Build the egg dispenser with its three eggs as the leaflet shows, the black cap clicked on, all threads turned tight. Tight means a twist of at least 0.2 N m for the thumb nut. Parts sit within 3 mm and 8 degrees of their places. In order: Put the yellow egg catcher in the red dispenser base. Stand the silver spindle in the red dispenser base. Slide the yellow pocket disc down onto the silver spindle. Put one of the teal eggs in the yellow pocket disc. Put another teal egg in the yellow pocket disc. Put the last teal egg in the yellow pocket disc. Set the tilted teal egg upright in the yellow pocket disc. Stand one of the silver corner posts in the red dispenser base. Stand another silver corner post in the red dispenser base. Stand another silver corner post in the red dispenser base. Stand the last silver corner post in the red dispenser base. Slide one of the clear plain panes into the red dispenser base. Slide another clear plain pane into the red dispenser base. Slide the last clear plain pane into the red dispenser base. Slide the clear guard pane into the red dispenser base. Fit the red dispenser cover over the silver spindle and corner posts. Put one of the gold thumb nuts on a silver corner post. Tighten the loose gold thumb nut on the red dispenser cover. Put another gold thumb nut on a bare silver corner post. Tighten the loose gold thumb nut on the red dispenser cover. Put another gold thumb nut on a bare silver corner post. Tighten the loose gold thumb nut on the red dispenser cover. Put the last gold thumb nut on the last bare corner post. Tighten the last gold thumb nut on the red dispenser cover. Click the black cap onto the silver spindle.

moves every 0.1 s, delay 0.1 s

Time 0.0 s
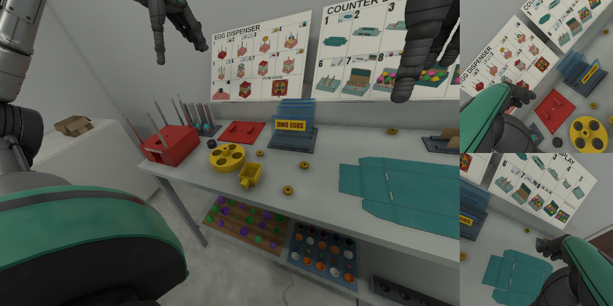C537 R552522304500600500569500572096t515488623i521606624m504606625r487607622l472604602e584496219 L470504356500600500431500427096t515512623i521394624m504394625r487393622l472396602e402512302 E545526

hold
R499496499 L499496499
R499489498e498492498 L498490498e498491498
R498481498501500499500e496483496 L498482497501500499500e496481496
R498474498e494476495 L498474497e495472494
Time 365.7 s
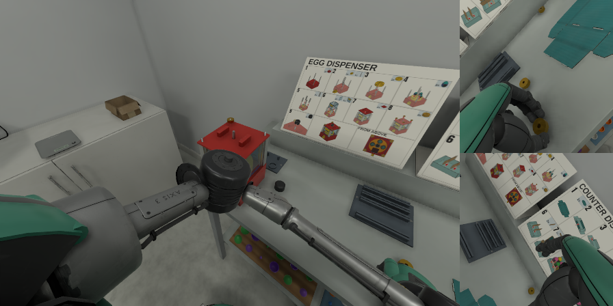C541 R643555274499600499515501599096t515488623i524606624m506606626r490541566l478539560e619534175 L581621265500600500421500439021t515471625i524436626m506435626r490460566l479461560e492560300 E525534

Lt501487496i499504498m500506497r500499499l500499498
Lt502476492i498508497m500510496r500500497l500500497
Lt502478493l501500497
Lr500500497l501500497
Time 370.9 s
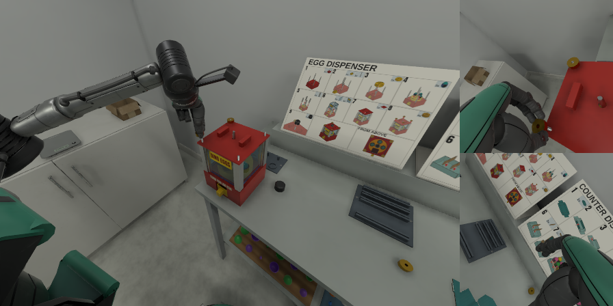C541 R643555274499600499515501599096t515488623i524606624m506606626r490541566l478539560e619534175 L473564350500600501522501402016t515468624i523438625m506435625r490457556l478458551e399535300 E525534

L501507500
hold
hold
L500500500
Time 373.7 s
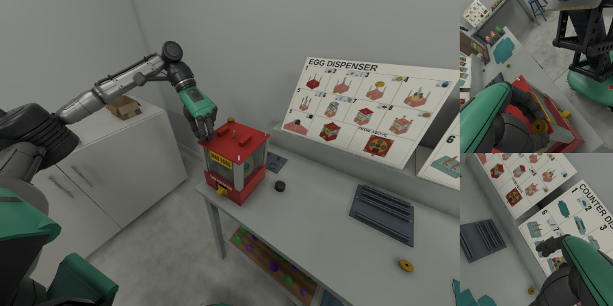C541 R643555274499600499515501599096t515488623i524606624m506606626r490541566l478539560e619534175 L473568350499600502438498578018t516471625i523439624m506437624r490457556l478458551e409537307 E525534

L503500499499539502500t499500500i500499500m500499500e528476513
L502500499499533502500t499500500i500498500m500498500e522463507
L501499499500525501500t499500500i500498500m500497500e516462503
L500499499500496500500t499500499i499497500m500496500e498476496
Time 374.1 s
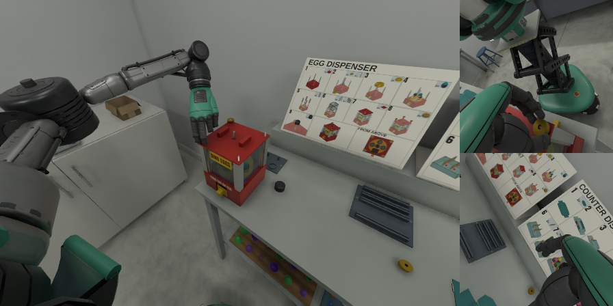C541 R643555274499600499515501599096t515488623i524606624m506606626r490541566l478539560e619534175 L473569350498600501489499599022t516474625i524438624m506436624r490457556l478458551e421528314 E525534

L499500500501465500500t499500499m500498500e478493490
L498499500501449500500i500499500
L498500499501445499500
L500499499502445499500
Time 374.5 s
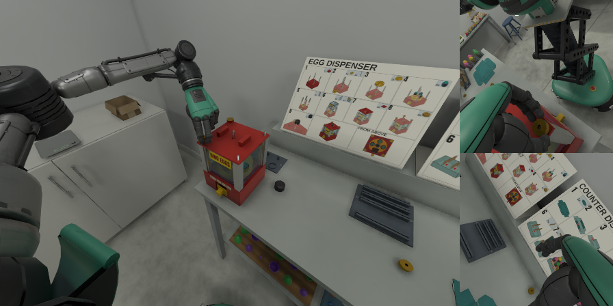C541 R643555274499600499515501599096t515488623i524606624m506606626r490541566l478539560e618534175 L473569350497600501452498588026t515475624i523435625m506433624r490457556l478458551e414523310 E525534

L501498500502445499500e459507471
L501498500502445499500i500499500r500501502l500501501
L500499500502445498500i500498500r500500504l500500503
L500500500502446498500i500498501m500499501r500502505l501502505
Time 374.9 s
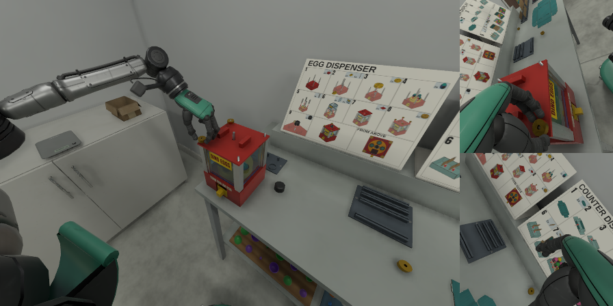C541 R643556275499600499515501599096t515488623i524606624m506606626r490541566l478539560e619534175 L474569350497600501402496517025t515475624i523435625m506434624r490457557l478459552e398527298 E525534

L500498500502446498500r500501504l500501503
L501498500502447499500l501502503
L501498501502447499500t500498500i500502500m500502500r500501505l501501504
L501498501502447499500t500495500i500505500m500505500l501501504
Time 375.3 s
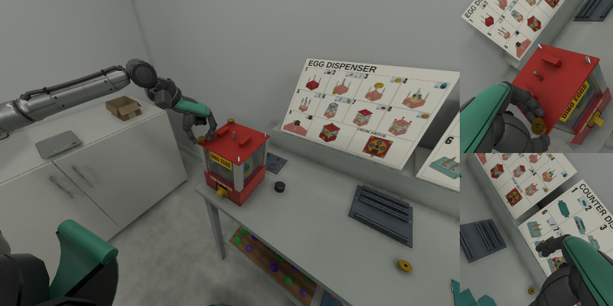C541 R643556274499600499515501599096t515488623i524606624m506606626r490541566l478539560e619534175 L474569350497600500418498443026t515474624i523433626m506433625r490458562l478461556e389531288 E525534

L500499501502446499500i500505500
Re500501500 L500499501502446499500t500496500m501500500e514488517
L500499501502450500500t500499500m500503499
L500498500502485501500t501493498i500504499m500505498r500500499l500500499
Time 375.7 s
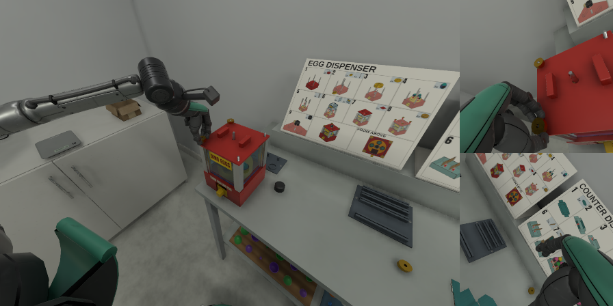C541 R643556274499600499515501599096t515488623i524606624m506606626r490541566l478539560e619535175 L474569350499600500481500402021t515471625i524437626m506434626r490459566l479461560e390529290 E525534

L500499500500526501500t502488496i499506498m499508497r500500497l500500497
L498499499499548501500t501486496i499506498m500508497l501500497
L498499499499553500500i499507498m500509497r500500497
L499499500499553500500r500500497l501499497
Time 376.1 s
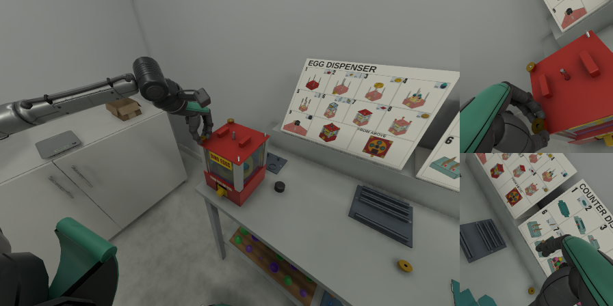C541 R643556274499600499515501599096t515488623i524606624m506606626r490541566l478539560e619535175 L474569350497600500448499415017t517469624i524438625m506435625r490459563l479461557e389530289 E525534

L500499501499553500500
L500499500499553500500r500500497l500500498
Re500501500 L499499500499554500500t498487496i499505498m500508497r500500497l500500498e515490519
L500499500498554500500
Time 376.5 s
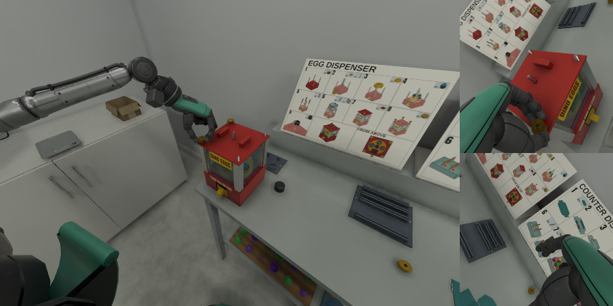C541 R643556274499600499515501599096t515488623i524606624m506606626r490541566l478539560e619535175 L474569350497600501403497475017t517470624i524439625m506436625r490459560l479461554e390531289 E525534

L500499501498554500500
Re500501500 L500499500498554500500m500507497r500499498l500499499e535488531
L501499500498555500500
L501499500499555501500
